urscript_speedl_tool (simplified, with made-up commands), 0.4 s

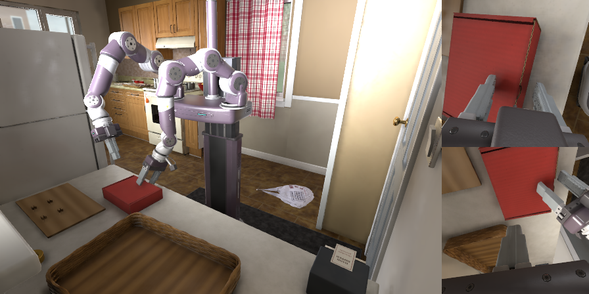R -410 365 850, 33 91 -25, 61 -1 79, 0. L -330 518 921, -48 86 -17, 52 43 74, 60. Base. Camera 566, 0 36 93, 100 -1 0

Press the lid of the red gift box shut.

right: speedl(in_tool([0.001, -0.001, -0.002, 0.00, 0.00, 0.00]), a=5)
right: rq_move(255)
left: speedl(in_tool([0.005, -0.007, -0.016, 0.00, -0.01, 0.01]), a=5)
left: rq_move(93)
set_base([0.000, 0.000, 0.000])
